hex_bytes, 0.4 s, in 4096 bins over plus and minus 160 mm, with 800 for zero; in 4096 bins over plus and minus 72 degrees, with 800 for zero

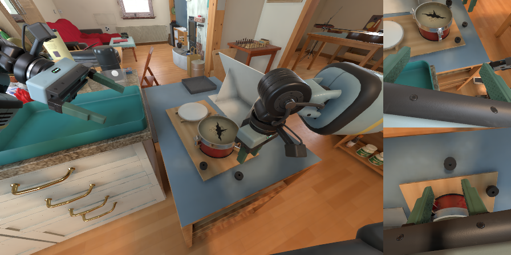R 168 328 222, 0 100 0, -86 0 -50, 44. L -206 179 282, 83 56 5, 0 10 -100, 110. Base. Head -7 44. Camera 454, 0 69 72, 100 0 0

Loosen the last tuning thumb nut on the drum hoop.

7A57BB7A88007FCD1698C800800800800800800000800800800800800
